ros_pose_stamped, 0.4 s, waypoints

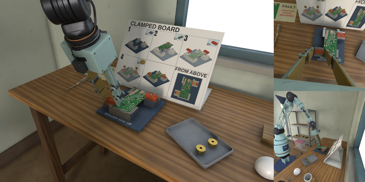R 830 166 73, 37 0 -93, -1 -100 0, 54. Camera 388 -218 440, 73 45 -51, 54 -84 1
pose: {position: {x: 0.8295, y: 0.1659, z: 0.0728}, orientation: {x: -0.982, y: 0.003, z: -0.191, w: 0.000}}
gripper: {position: 0.0545}

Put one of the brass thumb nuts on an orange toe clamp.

pose: {position: {x: 0.8285, y: 0.1493, z: 0.1088}, orientation: {x: -0.980, y: -0.068, z: -0.187, w: -0.020}}
gripper: {position: 0.0355}
